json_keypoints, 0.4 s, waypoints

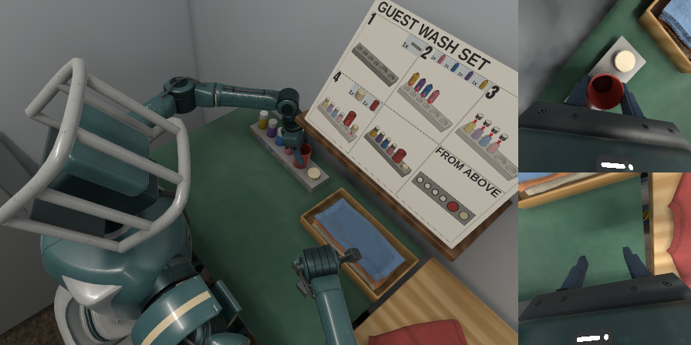R 328 -274 121, 17 0 -99, 0 -100 0, 64. L 607 67 75, 18 -30 -94, -87 -50 0, 52. Base. Camera 41 -383 939, 38 45 -81, 79 -61 4
{"right": {"points": [307.9, -275.0, 239.8, 327.9, -232.3, 121.7, 328.0, -316.6, 121.3]}, "left": {"points": [585.6, 102.9, 187.3, 575.7, 49.0, 74.7, 637.9, 84.6, 74.9]}, "base": [0.0, 0.0, 0.000]}

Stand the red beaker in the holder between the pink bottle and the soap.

{"right": {"points": [307.8, -275.0, 239.8, 327.9, -232.3, 121.7, 328.0, -316.6, 121.4]}, "left": {"points": [585.9, 102.8, 184.0, 577.3, 49.6, 71.4, 636.7, 83.6, 71.6]}, "base": [0.0, 0.1, 0.000]}
